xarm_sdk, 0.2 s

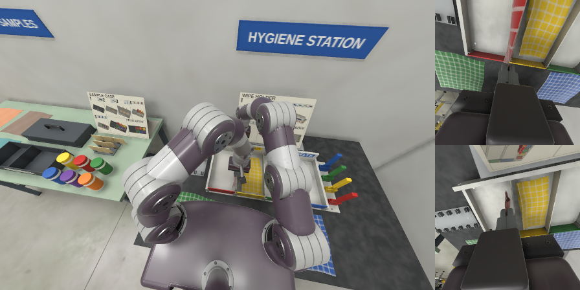R 531 -32 186, 0 -1 -100, 0 -100 1, 3. L 332 -36 185, 0 1 -100, 0 -100 -1, 3. Base. Camera 15 11 865, 57 9 -82, 16 -99 0
right.set_servo_cartesian([530.5, -32.0, 186.3, 179.6, 0.2, 0.2])
right.set_gripper_position(25)
left.set_servo_cartesian([331.5, -36.1, 185.3, -179.5, 0.0, -0.1])
left.set_gripper_position(25)
base.move(0.0, 0.0, 0.0)

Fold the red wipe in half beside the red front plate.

right.set_servo_cartesian([531.6, -32.3, 185.6, 179.6, 0.2, 0.2])
right.set_gripper_position(47)
left.set_servo_cartesian([332.7, -36.1, 184.8, -179.5, 0.0, -0.1])
left.set_gripper_position(51)
base.move(-0.4, -0.1, 0.0)
